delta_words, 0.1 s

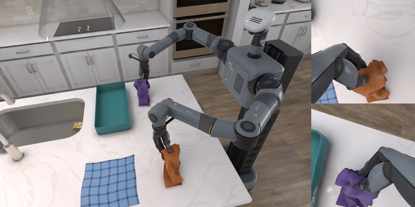R -140 798 1162, -16 74 -66, 16 67 72, 5, tips 15 28 125, 24 48 124, 6 51 126, -13 49 121. L 23 803 573, 34 74 -58, 37 -67 -64, 7, tips 15 -35 123, 25 -58 124, 6 -59 125, -13 -54 121. Base. Camera 899, -3 66 75, 100 5 0

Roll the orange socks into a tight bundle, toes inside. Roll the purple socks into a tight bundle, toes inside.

R down 4 near 2 tipnear 7 tipleft 1 close 5t506541483i498480491m500486493r500499499 L down 4 near 1 tipnear 6 cw 1 tipright 3 close 7t505467485i499516493m500513494r500502500 B500500500
